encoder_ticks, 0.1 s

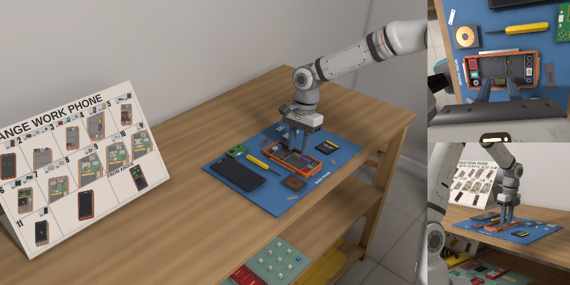R joints 10 25 104 10 55 -89, 560 -59 44, -3 15 -99, 95 -29 -8, 35. Torso joints 347. Camera 306 948 775, 39 -72 -58, -88 -47 0
2167,2329,3228,2164,2678,1033,35,347

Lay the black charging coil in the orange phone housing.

2125,2310,3250,2148,2663,1083,69,347
